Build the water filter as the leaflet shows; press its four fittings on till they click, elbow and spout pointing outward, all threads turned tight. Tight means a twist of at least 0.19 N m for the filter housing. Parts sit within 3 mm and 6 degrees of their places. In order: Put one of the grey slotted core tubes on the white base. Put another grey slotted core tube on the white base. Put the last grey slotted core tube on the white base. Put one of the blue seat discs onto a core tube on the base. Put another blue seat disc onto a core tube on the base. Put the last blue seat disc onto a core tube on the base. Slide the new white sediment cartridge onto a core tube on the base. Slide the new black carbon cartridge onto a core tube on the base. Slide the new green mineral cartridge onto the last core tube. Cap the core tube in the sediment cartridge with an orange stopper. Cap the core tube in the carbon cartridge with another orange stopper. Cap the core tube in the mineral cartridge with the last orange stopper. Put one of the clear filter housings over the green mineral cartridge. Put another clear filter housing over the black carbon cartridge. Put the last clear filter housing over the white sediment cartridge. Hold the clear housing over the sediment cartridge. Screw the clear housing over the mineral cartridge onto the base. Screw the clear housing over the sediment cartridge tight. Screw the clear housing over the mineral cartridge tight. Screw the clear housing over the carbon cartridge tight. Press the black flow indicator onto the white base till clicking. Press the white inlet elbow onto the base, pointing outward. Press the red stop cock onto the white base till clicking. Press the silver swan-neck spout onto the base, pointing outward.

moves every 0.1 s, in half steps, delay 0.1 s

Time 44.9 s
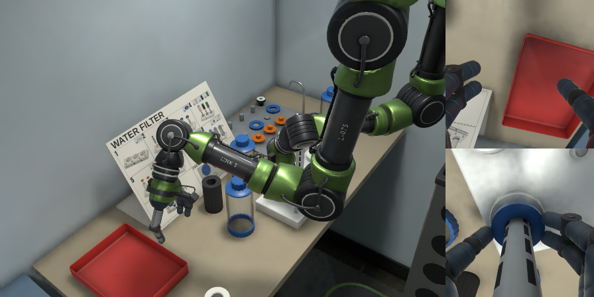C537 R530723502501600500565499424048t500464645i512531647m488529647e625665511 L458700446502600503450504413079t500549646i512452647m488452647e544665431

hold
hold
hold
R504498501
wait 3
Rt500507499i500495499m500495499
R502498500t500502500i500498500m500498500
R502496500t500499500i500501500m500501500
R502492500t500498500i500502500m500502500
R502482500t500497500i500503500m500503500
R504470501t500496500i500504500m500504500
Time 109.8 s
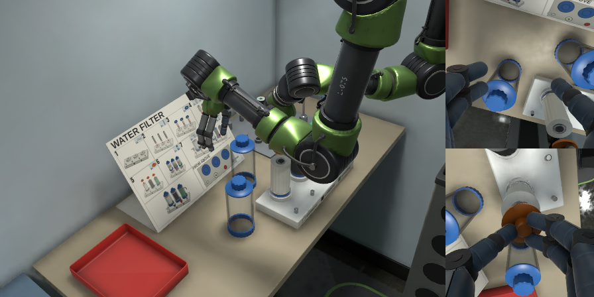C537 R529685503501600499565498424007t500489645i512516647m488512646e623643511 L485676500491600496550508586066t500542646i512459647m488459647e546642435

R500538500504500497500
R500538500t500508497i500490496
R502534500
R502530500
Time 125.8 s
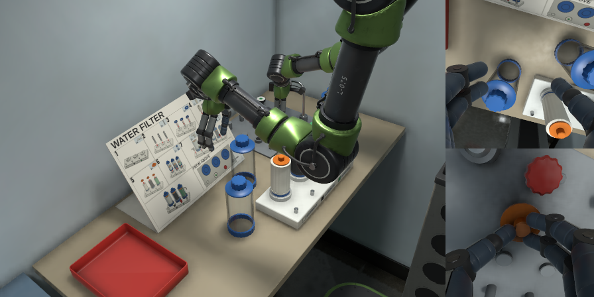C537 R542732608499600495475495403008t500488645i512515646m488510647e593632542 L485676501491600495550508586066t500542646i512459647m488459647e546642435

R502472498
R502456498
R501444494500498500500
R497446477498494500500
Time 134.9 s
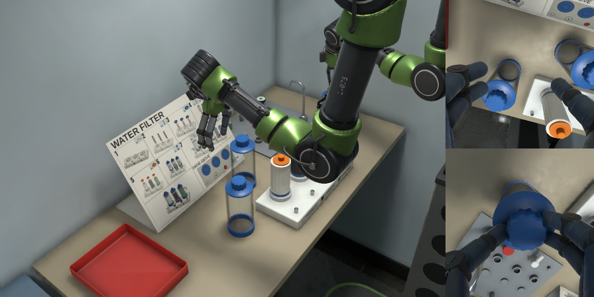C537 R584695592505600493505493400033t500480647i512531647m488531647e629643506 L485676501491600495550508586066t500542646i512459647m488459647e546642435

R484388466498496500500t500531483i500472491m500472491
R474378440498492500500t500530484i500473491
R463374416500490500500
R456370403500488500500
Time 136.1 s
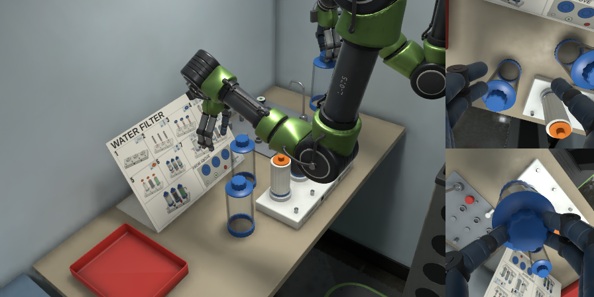C537 R567646556505600495522494403030t500482645i512529647m488529647e628643510 L485676501491600495550508586066t500542646i512459647m488459647e546642435

R486514450500494500500
R493510473t500528486
hold
hold
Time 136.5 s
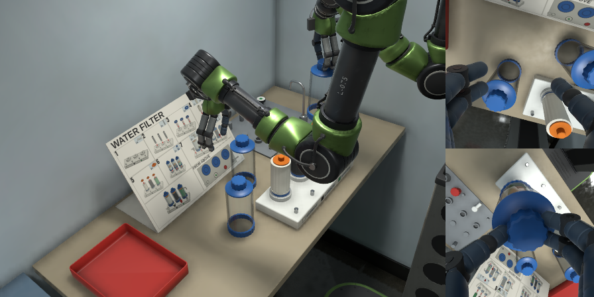C537 R564648546506600495526494404030t500482645i512529647m488529647e631643510 L485676500491600495550508586066t500542646i512459647m488459647e546642435

hold
hold
R500508498496500499500
R500518500494500497500
R500524500
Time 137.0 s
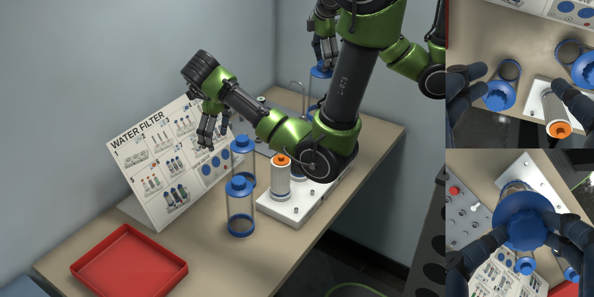C537 R564648546506600495526494404030t500482645i512529647m488529647e631643510 L485676501491600495550508586066t500542646i512459647m488459647e546642435

R500528500
R500536500
R500546500
R502564498
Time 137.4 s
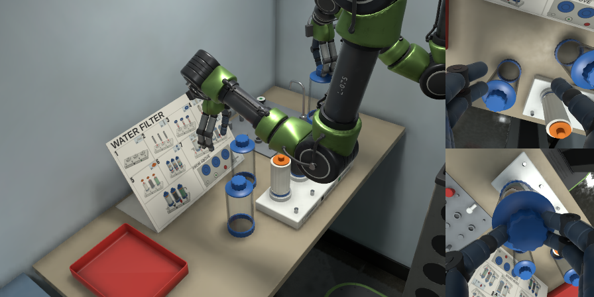C537 R564653546507599493526491404030t500482645i512529647m488529647e633643509 L485676501491600495550508586066t500542646i512459647m488459647e546642435

R502580498
R502592498
R502598498
R502598498
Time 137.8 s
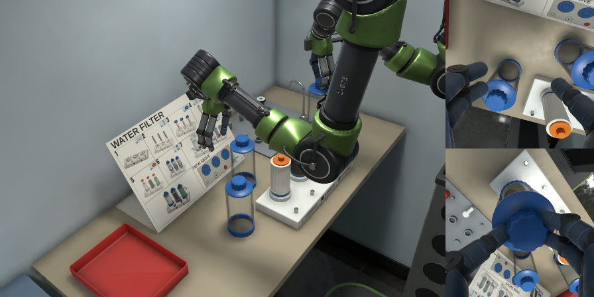C537 R563664546507599493526491404030t500482645i512529647m488529647e639642507 L485676501491600495550508586066t500542646i512459647m488459647e546642435

R502598498
R502586498
R502572498
R500552498
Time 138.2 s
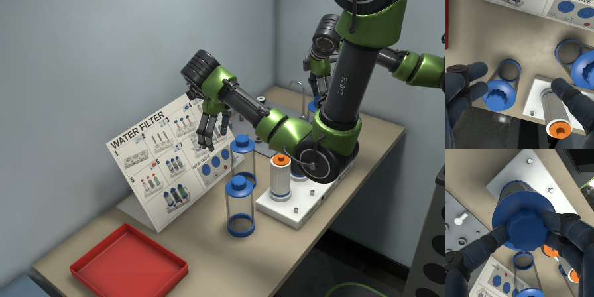C537 R564680546508599493526491404030t500482645i512529647m488529647e644641506 L485676501491600495550508586066t500542646i512459647m488459647e546642435

R502536498
R502520498
hold
R500504498
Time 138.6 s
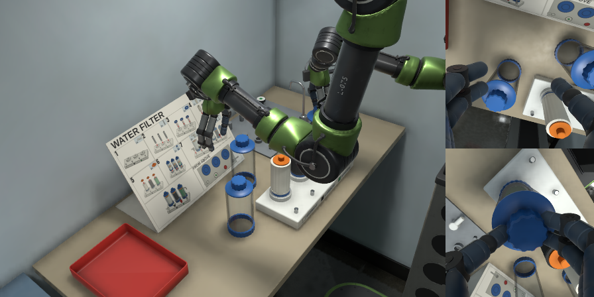C537 R564687546507599493526491404030t500482645i512529647m488529647e645641505 L485676501491600495550508586066t500542646i512459647m488459647e546642435

hold
hold
R500504498498512500500
R502504498498528500500
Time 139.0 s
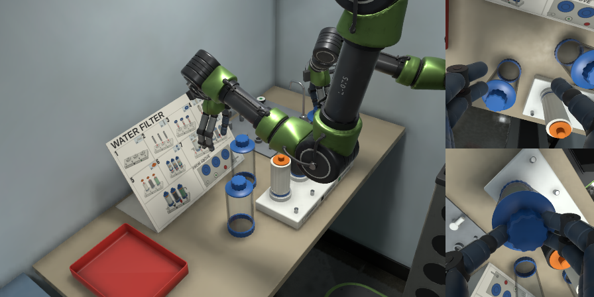C537 R564687546507600493526491404030t500482645i512529647m488529647e645641505 L486676501491600495550508586066t500542646i512459647m488459647e546642435

R504504499498556500500t500527487i500472490m500472490
R506504499498582500500
R508504497498602500500
R508504497498608498500
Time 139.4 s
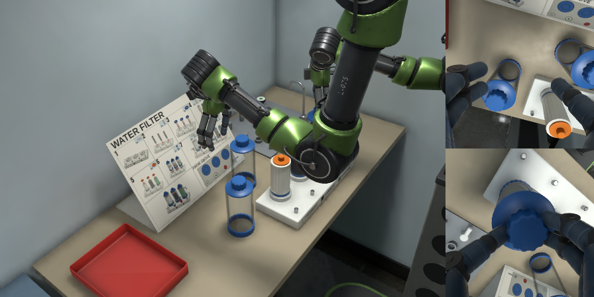C537 R564687546504599491497491400030t500482645i512529647m488529647e643641506 L486676501491600495550508586066t500542646i512459647m488459647e546642435

R506504497500592498500
R504504497500570498500
R503504496498542500500
R502504498498524500500
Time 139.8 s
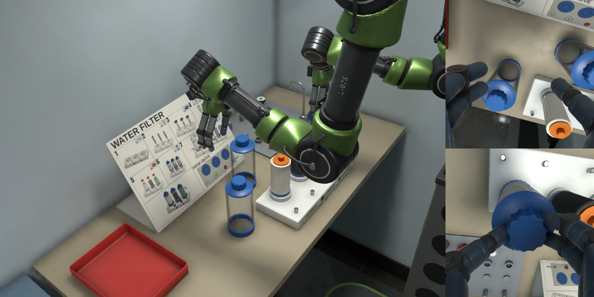C537 R565687546500600490452491413030t500482645i512529646m488529646e638642508 L485676501491600495550508586066t500542646i512459647m488459647e546642435

R500504498498510500500
R500504498
hold
hold
Rt500514495i500486496m500486496 L507504509500494500500
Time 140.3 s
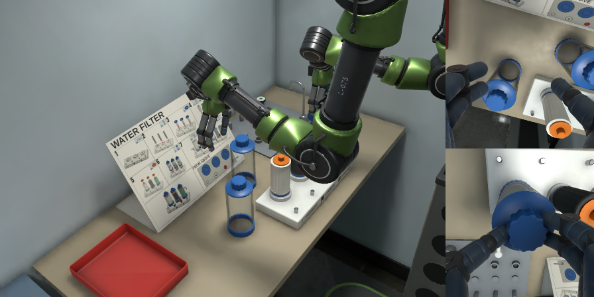C537 R565687546499600490446491416030t500482645i512529646m488529646e636642508 L485676500491600496550508586066t500542646i512459647m488459647e546642435

R500502498t500499500i500499500m500499500 L517508522500488500500
R500500498t500498500i500501500m500501500 L534520549500474500500
R500498498t500497500i500502500m500502500 L549528573500462500500
R502488498501500504500t500497500i500503500m500503500 L562538595500452500500
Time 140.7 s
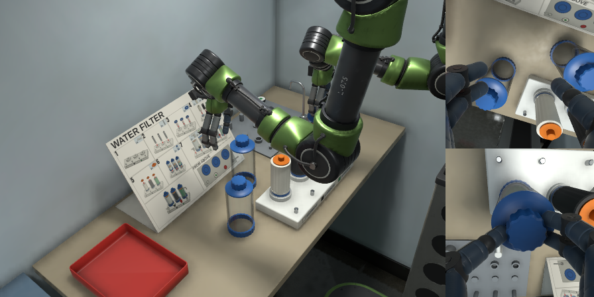C537 R565687546499599490446491416034t500480645i512531647m488531647e636642508 L488678505492600494543508590066t500542646i512459647m488459647e546642435

R502476498503498508500t500488501i500508500m500508500 L571542606500446500500
R499462506504492513500t500476500i500515500m500514500 L570540600502448502500
R494452517502480514500t500481500i500511500m500510500 L563534587504454503500
R480442544500460514500t500490500i500504500m500504500 L548526565504466503500
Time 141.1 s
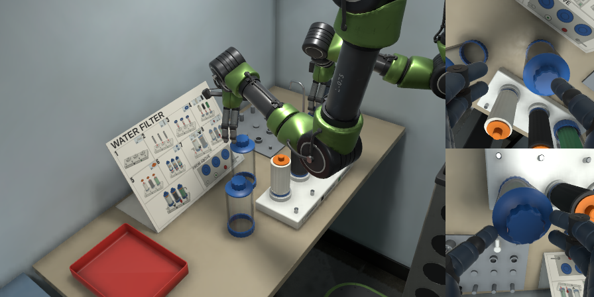C537 R565683547495600491449490415060t500463645i512541647m488540647e638642507 L498685520494599491516510598066t500542646i512459647m488459647e548642438

R467434570496440514500i500498500m500499500 L532516545504476501500
R453426597493428505500 L517510524
R445422614492424499500
R444422620493428495500 L504502503
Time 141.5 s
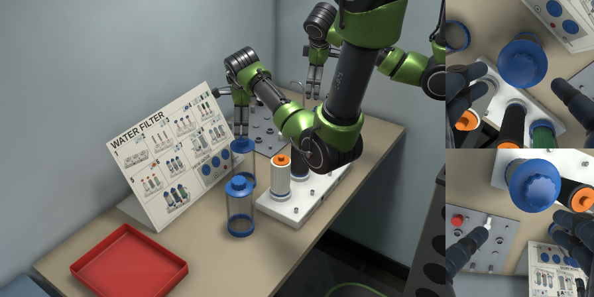C537 R559673557493599486477485404066t500458645i512542647m488542647e633643508 L503687527494600492503508600066t500542646i512459647m488459647e548642440

R449424614495432493500
R459434599497440496500
R467444580498450498500
R478460558498464500500
